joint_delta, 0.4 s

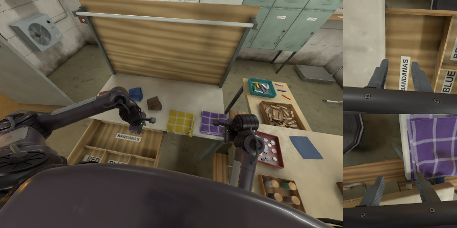R joints -8 -7 5 122 -20 -104 -77, 419 -212 918, 17 0 -98, 98 -1 17, 55. L joints 39 61 -57 119 -82 -32 47, 386 239 894, 15 -1 -99, -99 2 -15, 40. Torso joints 796. Base. Head 12 56. Camera 124 16 1495, 55 11 -83, 20 -98 0

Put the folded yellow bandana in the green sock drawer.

R504496501505498491499500 L506501502506492505508500 T484 B500500500
